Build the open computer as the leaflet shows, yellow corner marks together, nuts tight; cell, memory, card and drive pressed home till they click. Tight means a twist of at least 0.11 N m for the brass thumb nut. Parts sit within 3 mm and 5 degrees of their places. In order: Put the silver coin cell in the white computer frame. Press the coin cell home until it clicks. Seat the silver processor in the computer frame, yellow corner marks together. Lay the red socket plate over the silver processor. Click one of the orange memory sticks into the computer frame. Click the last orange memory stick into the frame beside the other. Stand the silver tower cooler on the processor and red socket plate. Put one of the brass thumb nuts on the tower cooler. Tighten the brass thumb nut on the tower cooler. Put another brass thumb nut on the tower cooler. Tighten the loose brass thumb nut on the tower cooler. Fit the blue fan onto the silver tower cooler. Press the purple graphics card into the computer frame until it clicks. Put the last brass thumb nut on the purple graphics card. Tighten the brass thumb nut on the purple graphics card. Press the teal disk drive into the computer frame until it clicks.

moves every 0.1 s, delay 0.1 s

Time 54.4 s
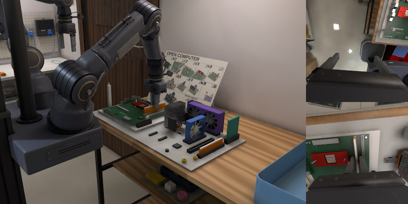C520 R502624573500600499565500424015e492517513 L394564614500600500567500425110e342485558

R507454487
R515460475
R521471463500500500513
R526483455
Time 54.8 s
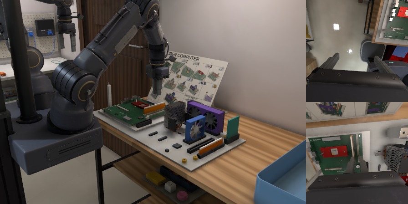C520 R507605566500600500565500424015e490504498 L394564614500600500567500425110e342485558

R527493453
R529497452e507495465
R529497453
R528498453
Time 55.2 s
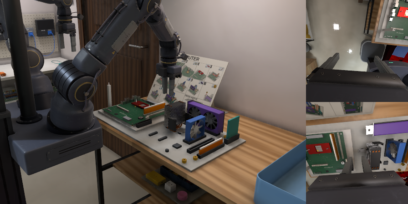C520 R517601548500600500565500424028e492501486 L394564614500600500567500425110e342486558

R528498451
R528498452
R528497452
R529497451
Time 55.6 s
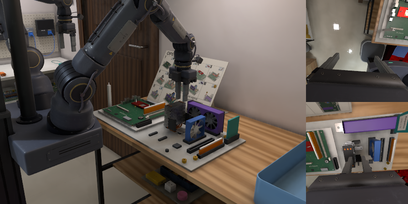C520 R530601527500600500565500424028e492499473 L394564614500600500567500425110e342486558

R528498452
R529499452
R528501454
R526511456
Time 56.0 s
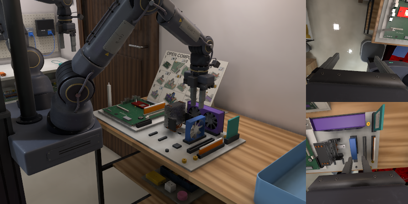C520 R544600503500600500565500424028e492500462 L394564614500600500567500425110e342486558

R522524462
R514537474
R507544486
R502538495
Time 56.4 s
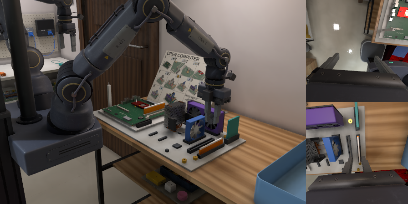C520 R552610490499600500565500424028e497505460 L394564614500600500567500425110e342486558

R500526498
R499513500
hold
hold
